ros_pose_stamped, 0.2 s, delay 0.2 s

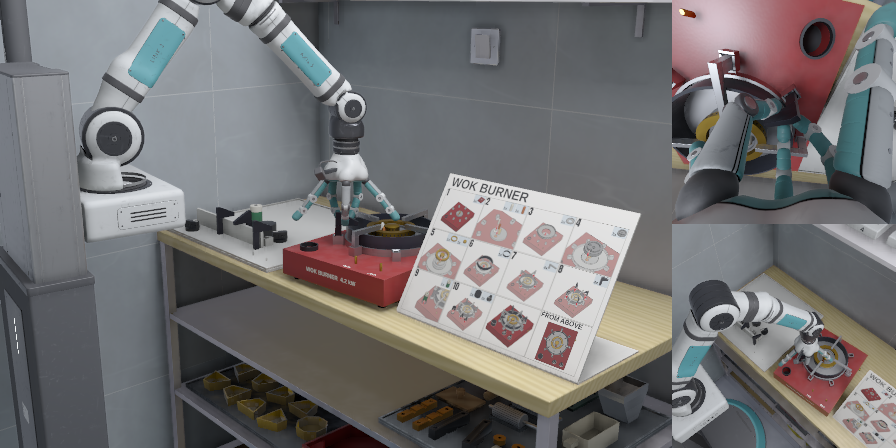R 546 -109 131, -2 1 -100, 54 84 0, 22, tips 0 -19 147, 109 -35 133, 11 15 146, -11 15 146, -112 -36 130. Base. Camera -443 -1584 626, 53 80 -28, 84 -55 -1
pose: {position: {x: 0.5456, y: -0.1093, z: 0.1314}, orientation: {x: -0.283, y: -0.959, z: -0.003, w: 0.011}}
gripper: {position: 0.0217}
thumb: {thumb_x: 0.0000, thumb_y: -0.0189, thumb_z: 0.1469}
index: {index_x: 0.1085, index_y: -0.0354, index_z: 0.1331}
middle: {middle_x: 0.0113, middle_y: 0.0153, middle_z: 0.1461}
ring: {ring_x: -0.0111, ring_y: 0.0150, ring_z: 0.1463}
little: {little_x: -0.1115, little_y: -0.0361, little_z: 0.1302}
base: {forward: 0.0000, left: 0.0000, turn_left: 0.000}

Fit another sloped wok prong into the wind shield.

pose: {position: {x: 0.5425, y: -0.0958, z: 0.1712}, orientation: {x: -0.274, y: -0.962, z: -0.003, w: 0.011}}
gripper: {position: 0.0222}
thumb: {thumb_x: 0.0000, thumb_y: -0.0189, thumb_z: 0.1470}
index: {index_x: 0.1105, index_y: -0.0364, index_z: 0.1311}
middle: {middle_x: 0.0115, middle_y: 0.0160, middle_z: 0.1463}
ring: {ring_x: -0.0110, ring_y: 0.0150, ring_z: 0.1461}
little: {little_x: -0.1121, little_y: -0.0361, little_z: 0.1297}
base: {forward: -0.0001, left: 0.0000, turn_left: 0.000}
